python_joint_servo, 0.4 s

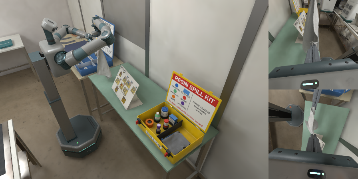R joints 117 29 -87 111 -63 95 -5, 493 -87 1340, 2 0 -100, 100 -2 2, 2. L joints 92 55 -99 121 -50 39 -38, 482 64 1185, -11 -83 -55, -97 -2 23, 2. Torso joints 856. Base. Camera -177 -1665 2094, 43 65 -63, 81 -58 -4
right.servo_j([2.046, 0.503, -1.525, 1.932, -1.105, 1.665, -0.085])
right.gripper.move(0.002)
left.servo_j([1.599, 0.954, -1.727, 2.118, -0.879, 0.679, -0.671])
left.gripper.move(0.002)
torso.move(0.856)
base.move(0.000, 0.000, 0.000)

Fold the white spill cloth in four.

right.servo_j([2.033, 0.521, -1.526, 1.982, -1.101, 1.645, -0.058])
right.gripper.move(0.000)
left.servo_j([1.801, 0.964, -1.817, 2.215, -1.106, 0.727, -0.560])
left.gripper.move(0.000)
